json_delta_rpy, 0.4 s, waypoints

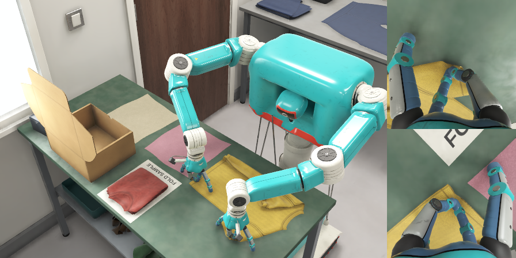R 489 -150 15, 1 0 -100, -100 0 -1, 0, tips 0 2 120, 76 0 122, 0 6 125, -76 0 122. L 587 127 17, 1 0 -100, 100 1 1, 0, tips 0 2 123, 76 0 121, 0 -3 127, -76 0 122. Base. Camera 1312 677 1257, -54 -54 -64, -69 72 -3

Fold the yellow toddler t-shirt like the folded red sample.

{"right": {"position": {"x": -1.5, "y": -1.2, "z": 5.8}, "rotation": {"roll": -0.2, "pitch": 0.3, "yaw": 0.5}, "thumb": {"thumb_x": 0.0, "thumb_y": 25.7, "thumb_z": -25.2}, "index": {"index_x": -0.1, "index_y": 0.0, "index_z": 0.1}, "middle": {"middle_x": 0.0, "middle_y": -42.6, "middle_z": -49.3}, "ring": {"ring_x": 0.1, "ring_y": 0.0, "ring_z": 0.1}}, "left": {"position": {"x": -1.7, "y": 0.9, "z": 5.7}, "rotation": {"roll": 0.1, "pitch": 0.4, "yaw": -0.1}, "thumb": {"thumb_x": 0.0, "thumb_y": -32.4, "thumb_z": -29.6}, "index": {"index_x": -0.4, "index_y": 0.0, "index_z": 0.2}, "middle": {"middle_x": 0.0, "middle_y": 48.4, "middle_z": -52.4}, "ring": {"ring_x": 0.1, "ring_y": 0.0, "ring_z": 0.1}}, "base": {"forward": 0.6, "left": 0.0, "turn_left": 0.0}}
